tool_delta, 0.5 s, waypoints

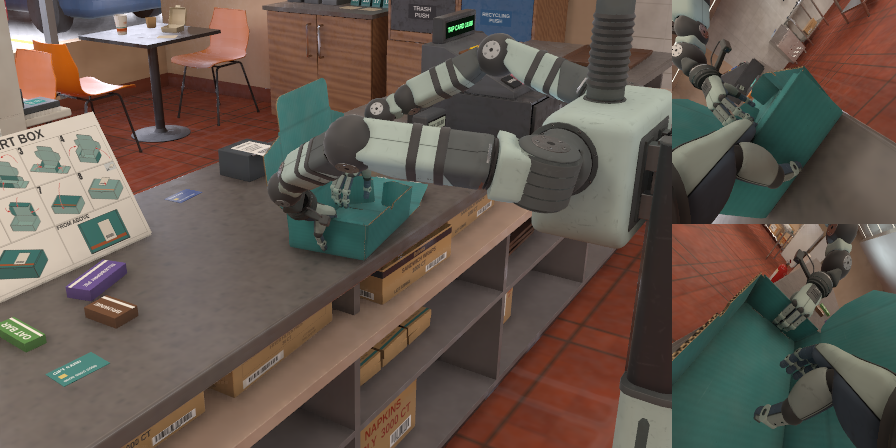R 35 648 1667, 0 100 0, -70 0 -72, 59, tips 13 5 105, 18 76 105, 3 78 105, -10 77 102. L -32 688 1511, 6 99 12, -53 14 -84, 6, tips 14 -30 104, 18 -49 105, 4 -48 105, -10 -47 102. Base. Camera 1654, -1 39 92, 100 2 0

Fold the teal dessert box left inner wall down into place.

R499500550500500500502t500498499i500501500m500499500r500501500 L500500500500500500494t501493498i500504499m500501499r500501500 B500500500
